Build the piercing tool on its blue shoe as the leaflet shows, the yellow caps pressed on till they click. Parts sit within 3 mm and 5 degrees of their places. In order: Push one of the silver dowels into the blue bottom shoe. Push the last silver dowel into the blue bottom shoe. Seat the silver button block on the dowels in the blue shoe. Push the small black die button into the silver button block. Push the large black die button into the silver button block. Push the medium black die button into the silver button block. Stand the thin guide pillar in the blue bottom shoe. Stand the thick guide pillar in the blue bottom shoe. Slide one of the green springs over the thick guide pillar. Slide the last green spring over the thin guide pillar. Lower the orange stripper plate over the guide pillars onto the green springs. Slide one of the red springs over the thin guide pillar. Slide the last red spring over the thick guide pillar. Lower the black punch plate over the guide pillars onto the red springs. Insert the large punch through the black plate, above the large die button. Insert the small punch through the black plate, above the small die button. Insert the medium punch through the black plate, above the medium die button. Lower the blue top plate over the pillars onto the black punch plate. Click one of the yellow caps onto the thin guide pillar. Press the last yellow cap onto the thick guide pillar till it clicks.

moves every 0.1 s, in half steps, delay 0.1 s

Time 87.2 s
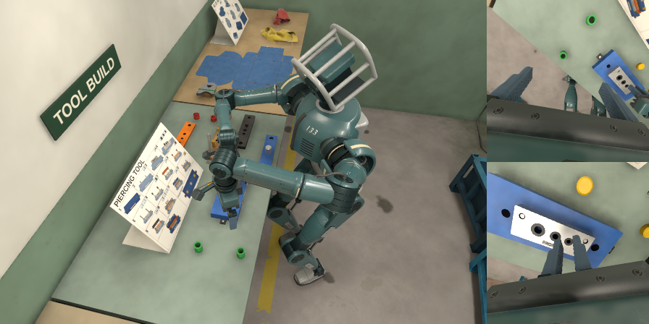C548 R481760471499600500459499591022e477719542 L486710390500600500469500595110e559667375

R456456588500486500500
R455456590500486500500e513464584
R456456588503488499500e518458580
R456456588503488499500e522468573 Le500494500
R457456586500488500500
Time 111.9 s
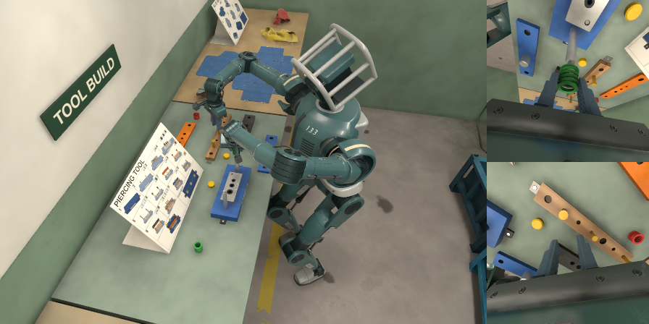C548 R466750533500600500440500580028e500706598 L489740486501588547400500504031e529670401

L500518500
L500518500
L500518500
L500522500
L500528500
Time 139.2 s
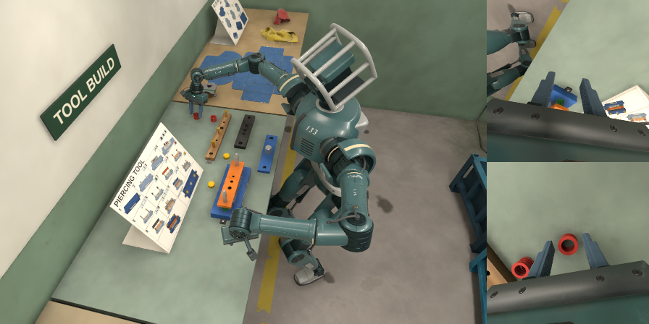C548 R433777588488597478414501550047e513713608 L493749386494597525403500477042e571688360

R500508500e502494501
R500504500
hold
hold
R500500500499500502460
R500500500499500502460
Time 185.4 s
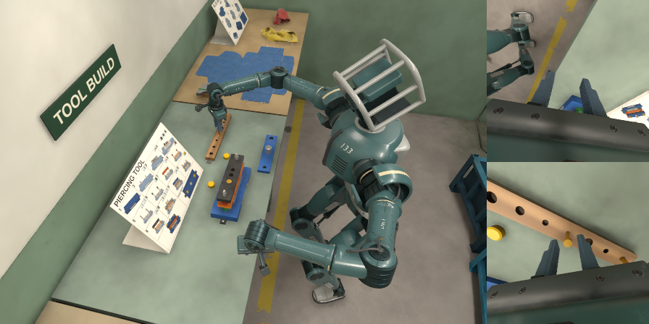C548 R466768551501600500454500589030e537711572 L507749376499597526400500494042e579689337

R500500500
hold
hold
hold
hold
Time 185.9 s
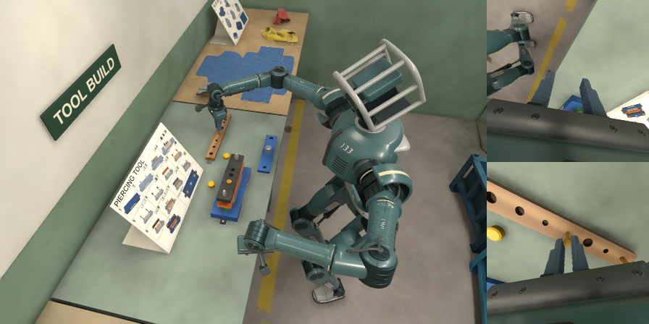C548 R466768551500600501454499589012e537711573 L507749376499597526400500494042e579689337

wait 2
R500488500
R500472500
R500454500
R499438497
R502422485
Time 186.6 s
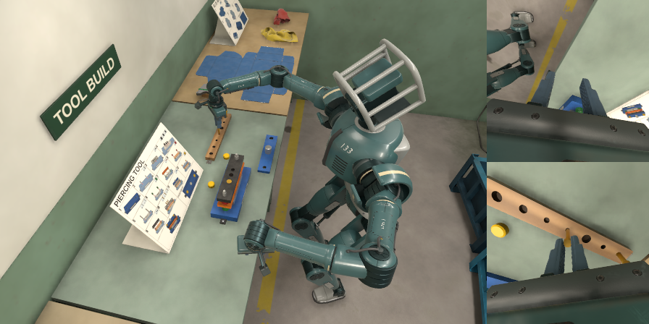C548 R466762551500600501454499589012e537709573 L507749376499597526400500494042e579689337

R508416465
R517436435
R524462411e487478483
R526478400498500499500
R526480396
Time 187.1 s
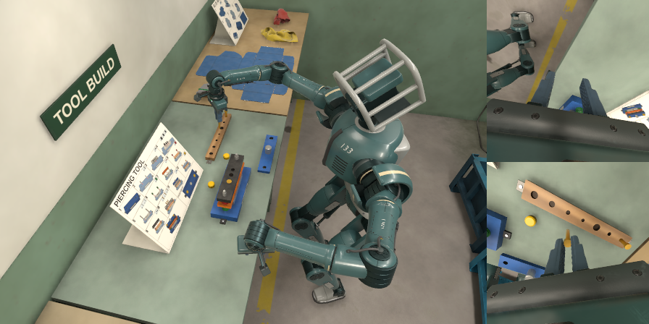C548 R469745538500600501454499589012e535702570 L507749376499597526400500494042e579689337

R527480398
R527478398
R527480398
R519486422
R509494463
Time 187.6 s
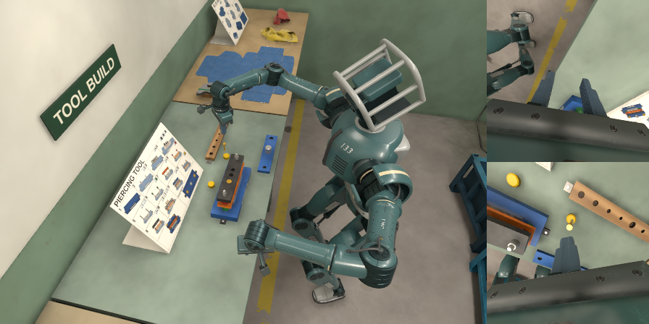C548 R476739510500600501454500589000e528699560 L507749376499597526400500494042e578689337

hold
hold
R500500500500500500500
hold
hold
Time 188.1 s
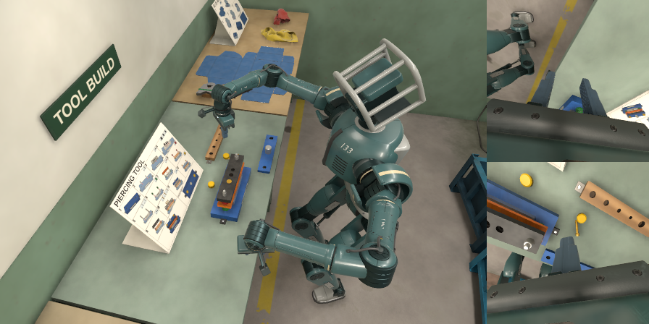C548 R477738505501600500454500589000e527698557 L507749376499597526400500494042e579689337

hold
R504510505496500507529
R510522511491500518500
R518542523482502531500
R525560532477502544500
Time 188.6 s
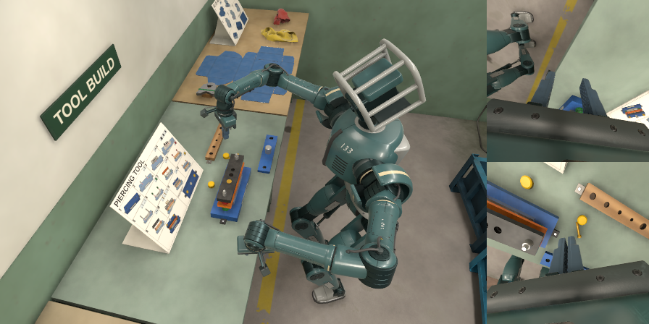C548 R478740506494600497454500589007e529700562 L507749376499597526400500494042e579689337

R531570541470502554500
R534572540469500556500
R535572534473500549500
R529568525479498541500
R516552512488498523500
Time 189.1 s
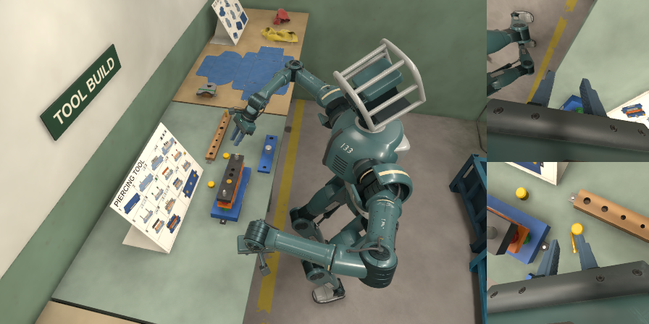C548 R487759516450583475456500590029e558712589 L507749376499597526400500494042e579689337

R508536503495498508500
R501518498
hold
hold
R499510502
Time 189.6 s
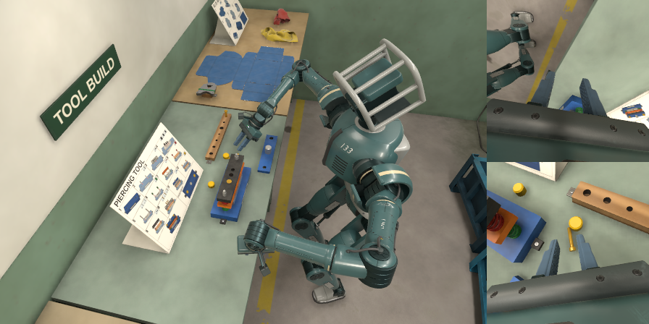C548 R489767517441575470455500589029e566714592 L507749376499597526400500494042e579689337

R499520502501502498500
R499534502
R496542502500502500500
R497540501500502500500
R500532500
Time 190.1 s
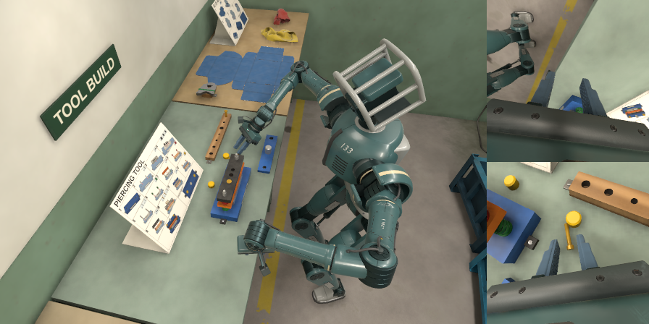C548 R489774518442576471456500590029e565716591 L507749376499597526400500494042e579689337

R500522500
R499514502
hold
hold
R501500498500500500471
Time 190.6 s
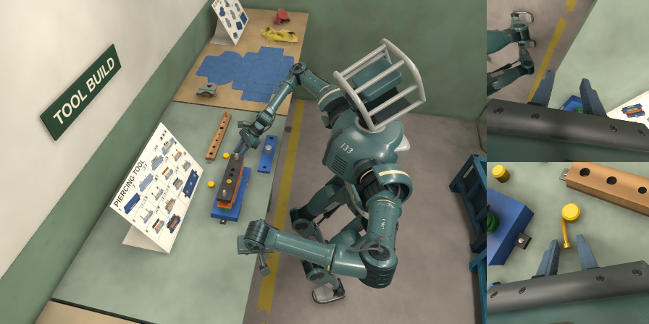C548 R489780518442576471456500590029e563717591 L507749376499597526400500494042e579689337

hold
hold
hold
hold
hold
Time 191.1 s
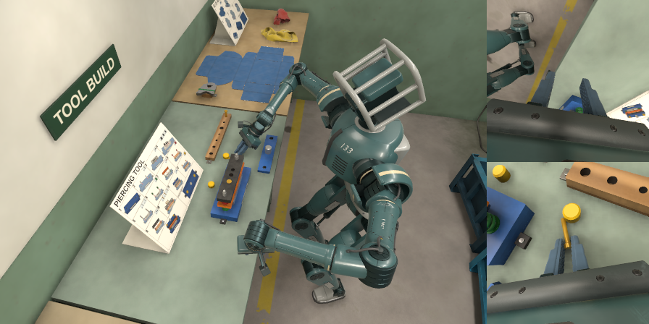C548 R489780518442576471456500590012e563717591 L507749376499597526400500494042e579689337

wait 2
R500488500
R500472500
R499456502
R499442502
R499422502
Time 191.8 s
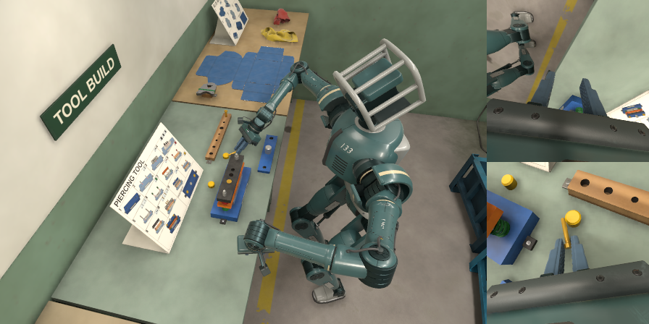C548 R489772518442576471456500590012e564716591 L507749376499597526400500494042e579689337

R497408498502504497500e494474501
R483412489506516483500
R469426478512528470500
R459450467515538457500
R459470460512542451500
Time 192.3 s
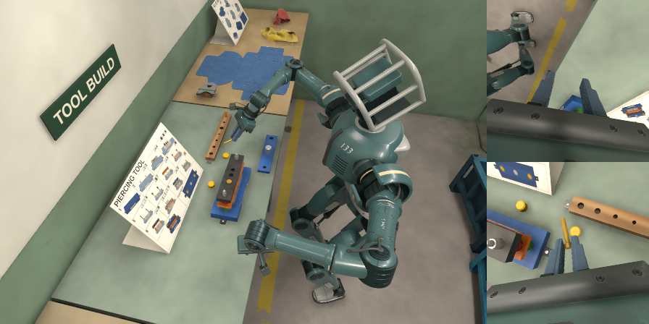C548 R484751515451586484470501595012e555710587 L507749376499597526400500494042e579689337

R463480458509544449500
R470482457506544449500
R479480451502544449500
R490480449497544448500
R500478443493544448500
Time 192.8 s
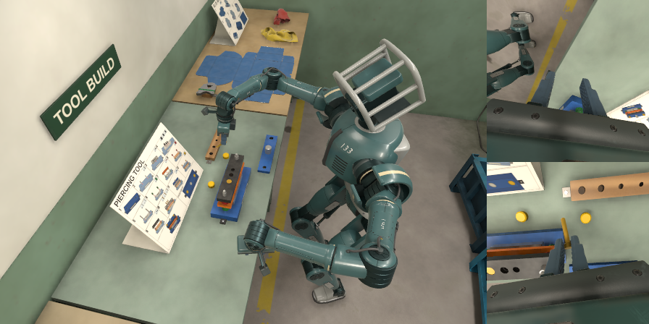C548 R476745502496600500512500599012e527704560 L507749376499597526400500494042e579689337

R510476440487544449500e468484420
R519476436483544452500e481486440
R527474432480544454500e487500456
R532474428474544455500
R532474428470544457500
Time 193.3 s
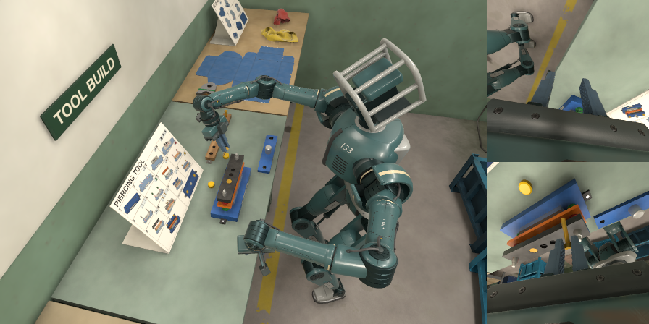C548 R480738485538590477552500586012e519701540 L507749376498597526400500494042e578689337

R527484434471538463500
R523498446474532469500
R513514468485520483500
R505522489494508494500
R501516498
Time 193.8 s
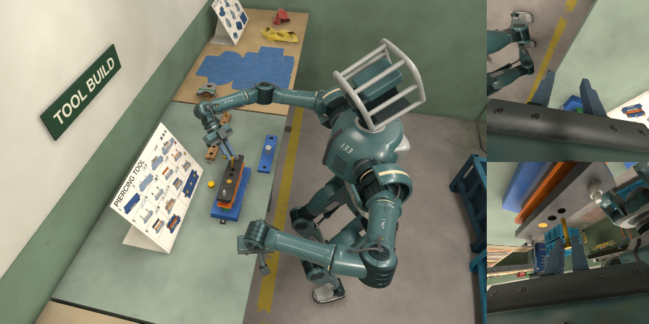C548 R486737471549570448574499568012e519710541 L507749376499597526400500494042e579689337

hold
hold
hold
R500502500495500497500
R500506500492500495500
R500510500489500491500
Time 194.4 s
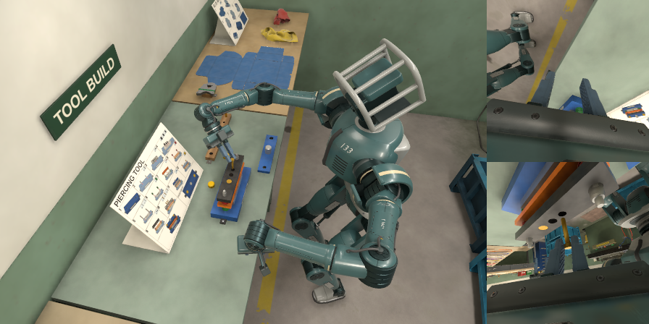C548 R486739471549569447574499567012e519711542 L507749376498597526400500494042e579689337

R500510500488500490500
R501514498491500492500
R500516500
R500518500
R500522500
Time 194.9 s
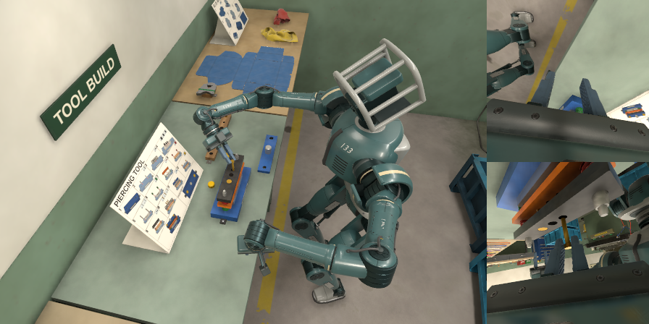C548 R486741471553560441574500567012e519715542 L507749376498597526400500494042e578689337

R501524498
hold
hold
R502500501504500500500
R502482501503500499500
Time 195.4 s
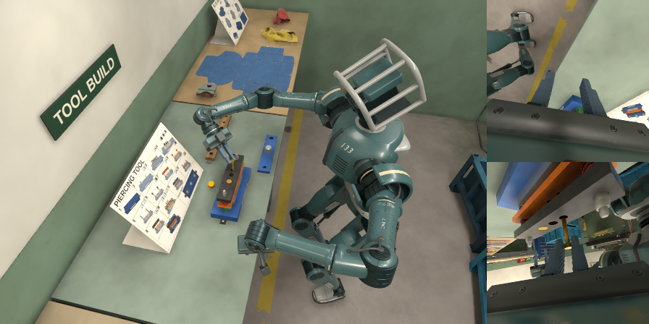C548 R486741471553559440574501567012e519716542 L507749376498597526400500494042e578689337

R500478500
R501490498503500502500
R499500497504500500500
hold
R500500500
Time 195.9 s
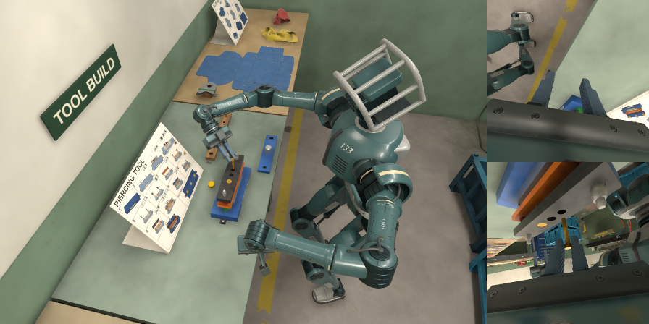C548 R486738470553561442574499567012e519714541 L507749376499597526400500494042e579689337

hold
hold
R500504500502500504500
R500506500507500507500
R500508500511500509500
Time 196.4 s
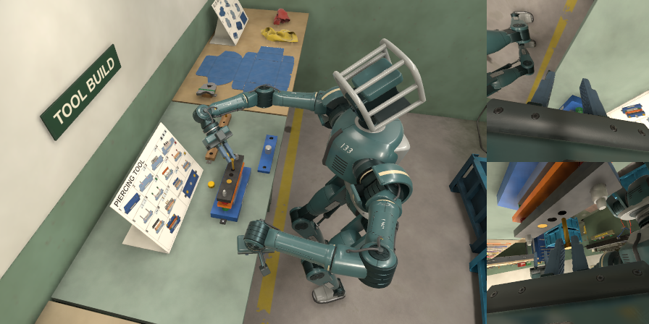C548 R486739470552563443574499567012e519714541 L507749376499597526400500494042e579689337

R500512500511500512500
R499516502509500508500
R499516502
R500516500
R501514498
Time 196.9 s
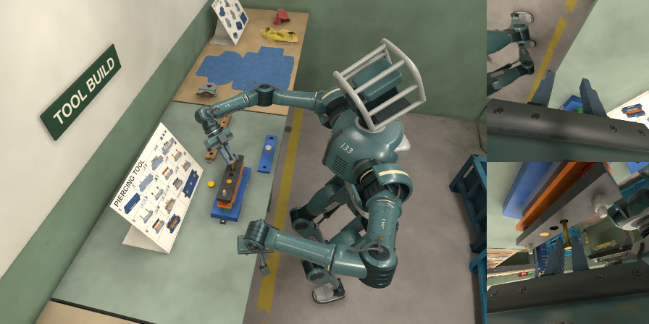C548 R486743471548570448574499567012e519713542 L507749376499597526400500494042e579689337

R500508500
hold
R500500500
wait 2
R500504500
R500512500
R500518500
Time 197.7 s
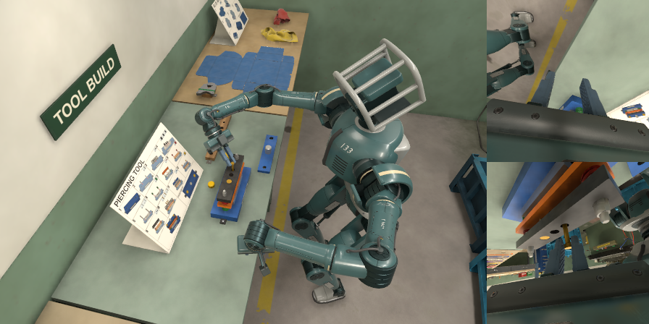C548 R486744471548570448574499567012e519714542 L507749376499597526400500494042e579689337

R500518500499498502500
R500516500
R500512500500500500500
R500510500
R500508500
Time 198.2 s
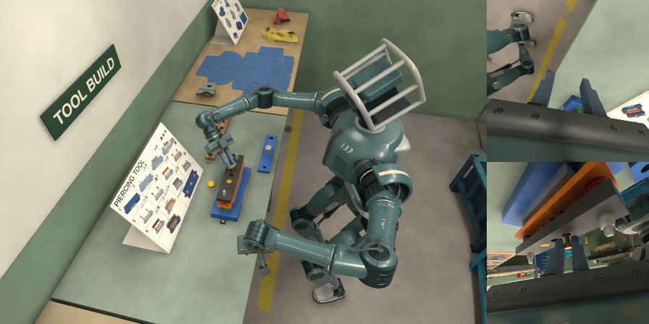C548 R486749471549570448574500568012e519716542 L507749376499597526400500494042e579689337

hold
hold
hold
R500500500500500500512
R500498500
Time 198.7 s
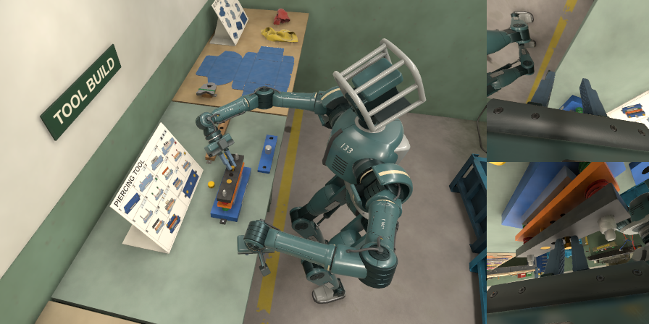C548 R486750471548570448574499568013e520716542 L507749376499597526400500494042e579689337

R500488500
R499474502500500500507
R501450503
R501436510502498501500
R499456547507484507500
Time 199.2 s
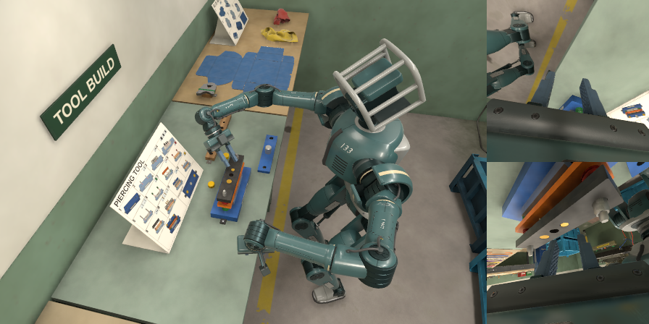C548 R486742471548570448574500568031e519713542 L507749376499597526400500494042e579689337

R495488587511472512500
R491508608512466515500
R490516612513464517500e509478527
R490518610512464519500e513460532
R488518608512466519500e520452536
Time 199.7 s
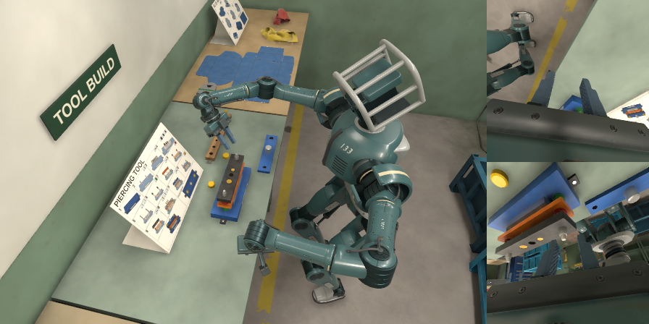C548 R484741496550581470552500585031e521707547 L507749376499597526400500494042e579689337

R488518608510466521500e520462539
R488520608509464520500e525470539
R486520607506464520500e525480542
R485518609505464522500
R486516607505464522500
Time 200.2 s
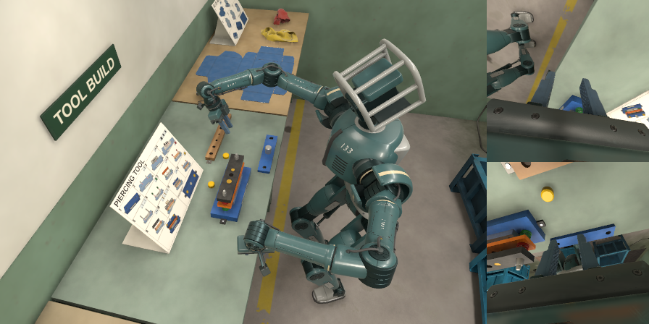C548 R481746526540591491522500598031e527697558 L507749376498597526400500494042e579689337

R486518607503464521500
R483518605500466522500
R485518606499464523500
R486516605498464522500
R485516602496464521500
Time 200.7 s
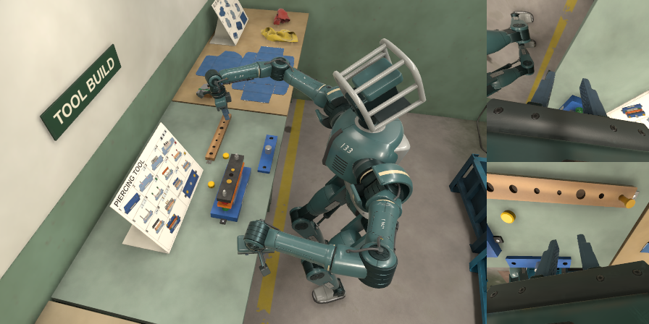C548 R478751555521598502488500599031e537699572 L507749376499597526400500494042e579689337

R485516602496466521500
R486518600494466520500
R486526589494470517500
R489534569496476514500
R495534537497486508500
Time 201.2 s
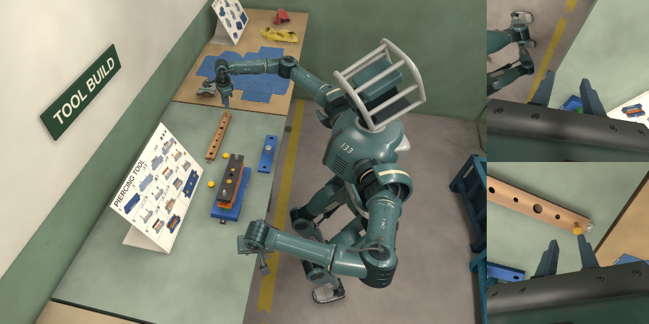C548 R474756581502600501459500591031e547703581 L507749376498597526400500494042e579689337

R499530513499494502500
R499516502500498500500
R498504499
hold
hold
R501508498
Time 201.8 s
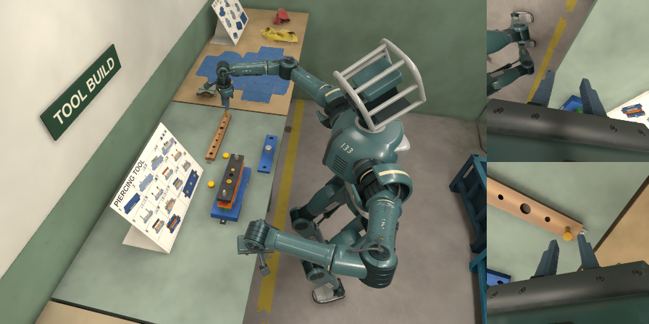C548 R474761585500600500455500589031e548705582 L507749376499597526400500494042e579689337

R501518498
R500526500
R500526500
R500520500
R500512500
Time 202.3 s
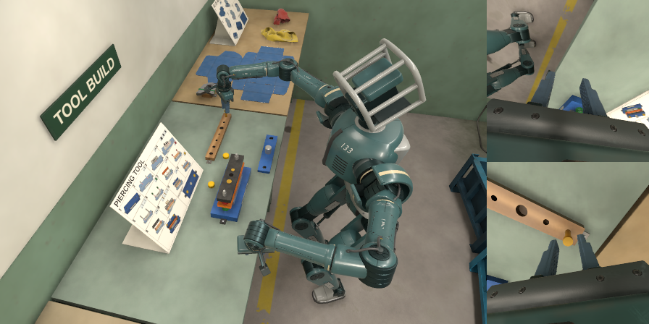C548 R474767584500600500455500589031e548706582 L507749376499597526400500494042e579689337

R500506500
hold
hold
R500500500500500500468
hold
hold
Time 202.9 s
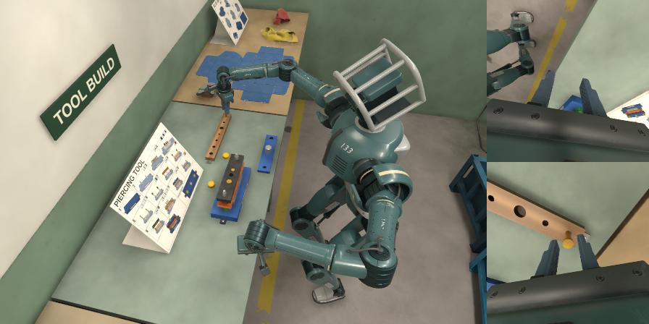C548 R474768584500600500455500589026e548707582 L507749376499597526400500494042e578689337

hold
hold
hold
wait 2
R500488500
R498472499
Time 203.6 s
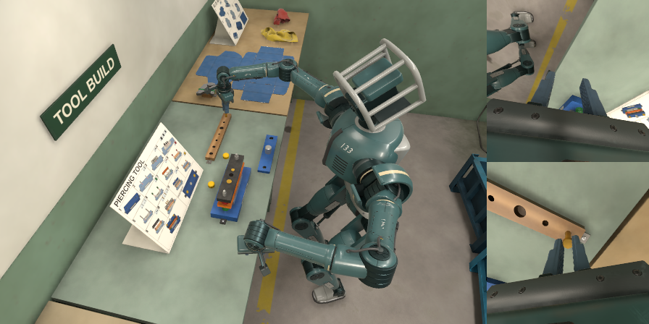C548 R474768584500600500455500589015e548707582 L507749376499597526400500494042e579689337

R500456493
R497450482
R490456449
R483468415
R481474400
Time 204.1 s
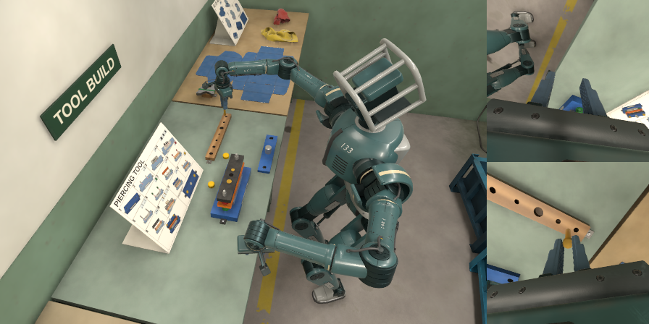C548 R472757576500600500455500589015e547704581 L507749376498597526400500494042e578689337

R482474398e469482471
R483474399e467480467
R484474398e466482464
R488476395
R493476399
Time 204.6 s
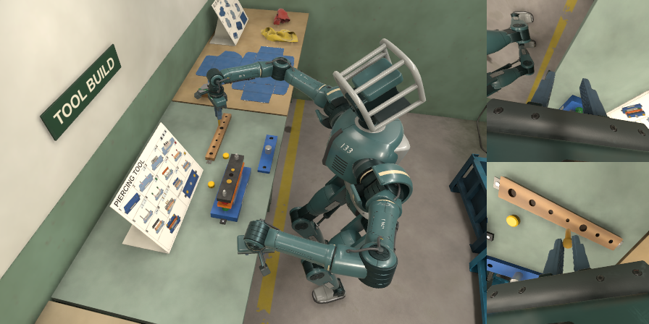C548 R467750548500600500455500589015e538700573 L507749376498597526400500494042e579689337

R499476397
R504474396
R511476398
R515478398
R521478400
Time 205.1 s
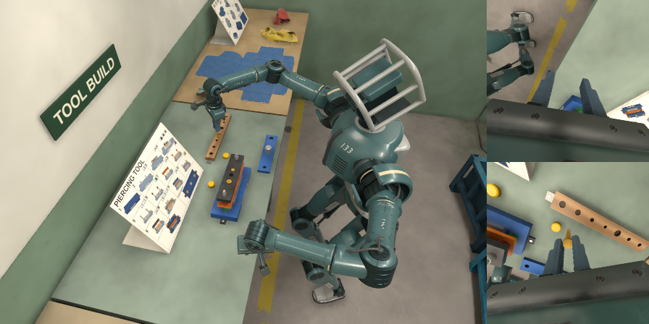C548 R468743520500600500455500589015e530696562 L507749376499597526400500494042e578689337

R526478400
R530478401e481478452
R533480400e483478452
R533480400e484482447
R533480400498498499500e483484442
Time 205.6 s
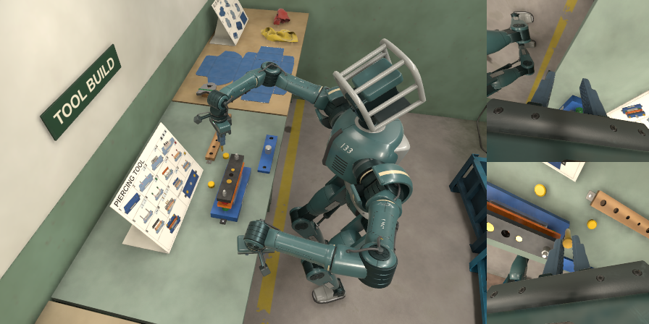C548 R475737493500600500455500589015e524691549 L507749376499597526400500494042e578689337

R533480400
R532482404
R529494414
R524506428
R515520455
